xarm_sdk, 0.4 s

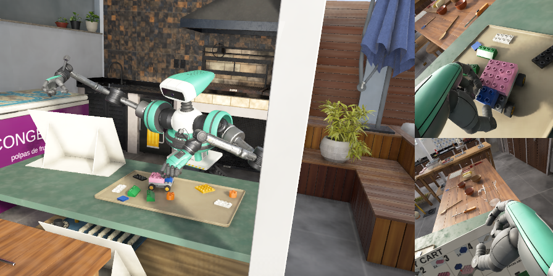R 580 -421 337, 20 80 -57, 97 -25 -1, 22, tips 16 21 106, 17 73 107, 6 44 74, -10 40 66, -22 39 59. L 500 217 51, -5 -21 -98, -97 24 0, 21, tips 18 -22 105, 17 -71 107, 6 -44 66, -10 -41 57, -22 -41 52. Base. Camera 1514 989 568, -83 -49 -25, -52 85 7
right.set_servo_cartesian([580.2, -420.9, 337.3, -178.9, -55.3, 74.7])
right.set_gripper_position(198)
right.move_thumb(16.4, 21.1, 106.3)
right.move_index(16.7, 73.2, 107.2)
right.move_middle(6.4, 43.5, 74.2)
right.move_ring(-9.9, 40.4, 65.9)
right.move_little(-21.7, 39.1, 59.5)
left.set_servo_cartesian([499.9, 217.1, 50.7, -179.9, -12.4, -103.8])
left.set_gripper_position(184)
left.move_thumb(17.5, -21.8, 105.4)
left.move_index(17.0, -71.4, 107.0)
left.move_middle(6.2, -43.8, 65.5)
left.move_ring(-10.1, -41.1, 57.5)
left.move_little(-22.2, -41.0, 52.3)
base.move(0.0, 0.0, 0.0)

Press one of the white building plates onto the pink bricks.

right.set_servo_cartesian([580.4, -420.9, 336.8, -178.9, -55.3, 74.7])
right.set_gripper_position(202)
right.move_thumb(16.4, 20.9, 106.3)
right.move_middle(6.4, 43.5, 74.3)
right.move_ring(-9.9, 40.4, 66.0)
right.move_little(-21.5, 39.1, 58.9)
left.set_servo_cartesian([500.2, 216.9, 80.1, -179.9, -12.4, -103.8])
left.set_gripper_position(189)
left.move_thumb(16.5, -21.9, 106.4)
left.move_index(16.2, -72.1, 107.8)
left.move_middle(6.2, -43.5, 73.8)
left.move_ring(-10.1, -40.2, 62.1)
left.move_little(-21.0, -39.1, 59.1)
base.move(0.0, -0.1, 0.0)
